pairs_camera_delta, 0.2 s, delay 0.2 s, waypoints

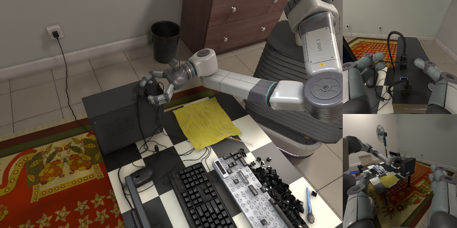R 186 -743 1014, -29 80 -53, -96 -27 11, 126, tips 0 -75 146, 12 74 147, -12 74 147. L -86 -75 748, -88 47 -10, -45 -72 53, 59, tips 0 39 137, 12 -38 139, -12 -37 139. Camera 839, 5 -60 -80

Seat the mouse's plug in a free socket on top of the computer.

R: position x=+0 y=+0 z=+1 rotation rx=+0.1 ry=-0.1 rz=+0.0 | L: position x=+5 y=+0 z=-3 rotation rx=-0.2 ry=-0.1 rz=+0.3 grip=+1 thumb thumb_x=+0 thumb_y=+0 thumb_z=+0 index index_x=+0 index_y=+0 index_z=+0 middle middle_x=+0 middle_y=+0 middle_z=+0
